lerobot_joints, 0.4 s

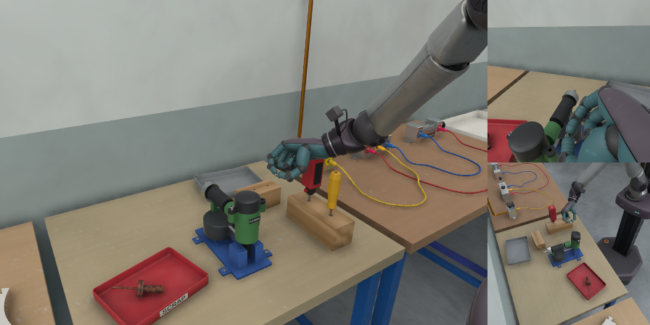R joints 33 33 -5 106 -86 -48 103, 571 -157 1066, 32 61 -72, 93 -35 11, 0, tips 17 36 106, 19 55 108, 6 45 64, -10 42 57, -21 41 52. Torso joints 749. Camera 234 522 1455, 48 -77 -42, -84 -53 2
{"j1.pos": 33.1, "j2.pos": 33.0, "j3.pos": -5.0, "j4.pos": 105.9, "j5.pos": -86.4, "j6.pos": -47.6, "j7.pos": 102.6, "grip.pos": 0, "thumb_x.pos": 17.4, "thumb_y.pos": 36.2, "thumb_z.pos": 106.1, "index_x.pos": 19.0, "index_y.pos": 55.1, "index_z.pos": 107.7, "middle_x.pos": 6.4, "middle_y.pos": 44.7, "middle_z.pos": 64.3, "ring_x.pos": -10.5, "ring_y.pos": 42.3, "ring_z.pos": 57.3, "little_x.pos": -21.5, "little_y.pos": 41.2, "little_z.pos": 51.9, "t1.pos": 748.6}

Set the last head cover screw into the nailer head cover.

{"j1.pos": 36.6, "j2.pos": 37.5, "j3.pos": -0.9, "j4.pos": 109.5, "j5.pos": -72.6, "j6.pos": -54.8, "j7.pos": 100.9, "grip.pos": 0, "thumb_x.pos": 17.7, "thumb_y.pos": 39.5, "thumb_z.pos": 104.8, "index_x.pos": 19.7, "index_y.pos": 51.4, "index_z.pos": 105.6, "middle_x.pos": 6.4, "middle_y.pos": 44.7, "middle_z.pos": 64.2, "ring_x.pos": -10.7, "ring_y.pos": 42.4, "ring_z.pos": 57.1, "little_x.pos": -21.1, "little_y.pos": 40.4, "little_z.pos": 52.5, "t1.pos": 748.6}
